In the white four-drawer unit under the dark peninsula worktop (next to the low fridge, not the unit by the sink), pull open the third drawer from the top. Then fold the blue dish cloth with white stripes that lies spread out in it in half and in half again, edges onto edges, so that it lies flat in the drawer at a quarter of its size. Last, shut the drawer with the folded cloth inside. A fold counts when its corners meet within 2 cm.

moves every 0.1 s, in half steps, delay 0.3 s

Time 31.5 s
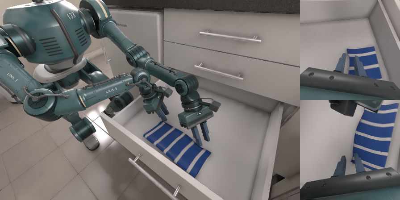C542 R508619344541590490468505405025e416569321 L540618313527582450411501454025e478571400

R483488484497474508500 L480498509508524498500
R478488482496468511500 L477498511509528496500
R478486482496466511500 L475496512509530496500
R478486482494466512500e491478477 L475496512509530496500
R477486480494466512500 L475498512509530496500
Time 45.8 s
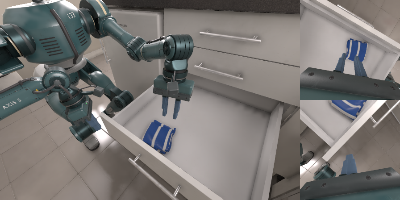C542 R441607324522597493529486405000e366561288 L510592324490597480409500541026e481562398

hold
hold
R504500503
R508500507
R514500515
R521500525502500499500
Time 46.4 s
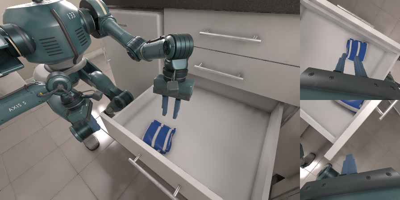C542 R440610326522597492526487404000e366562288 L510592324490597480409500541026e481562397

R531500536505496496500
R539500550508494489500
R557502568511490481500
R568502583513488476500e551522522
R574502591516486473500
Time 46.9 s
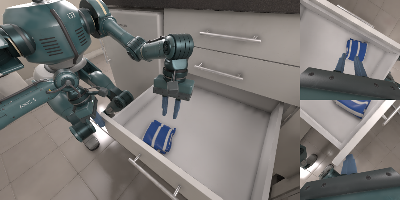C542 R445610332524597495527488404000e374565291 L510592324490597480409500541026e481562397

R576502595516484473500
R575500593517484474500
R575500593517484474500
R573498594516486473500
R572496592516486473500
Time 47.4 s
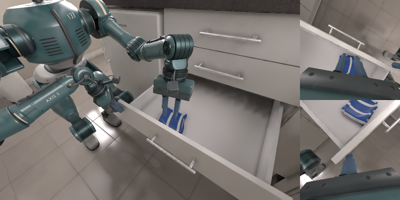C542 R464611354545589510536493407000e387573299 L510592324490597480409500541026e481562397

R571496593516484473500
R573496594516484473500e542524551
R572496596516484473500e542522555
R572494594516486473500e540524561
R571494593516486473500
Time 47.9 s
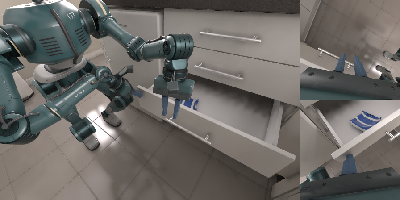C542 R484611379562573529547495412000e399581312 L510592324490597480409500541026e481562397

R569494593516484473500
R567494590514486473500
R563494585513486476500
R555494574513488481500
R544496559510492484500
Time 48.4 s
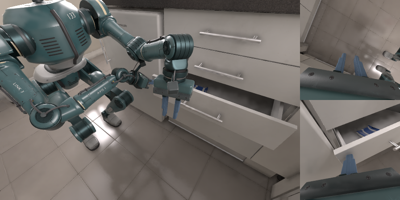C542 R503611403572551547557494418000e409587329 L510592324490597480409500541026e481562397

R529498537506496488500
R517498523504496494500
hold
hold
R501502497
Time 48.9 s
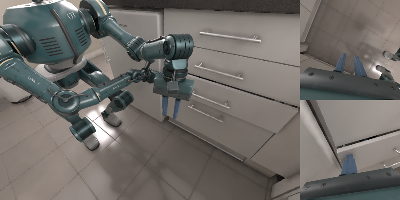C542 R515610419574535557563492423000e417585341 L510592324490597480409500541026e481562397

hold
hold
R500500500e508488494
Re515476489
Re514472487
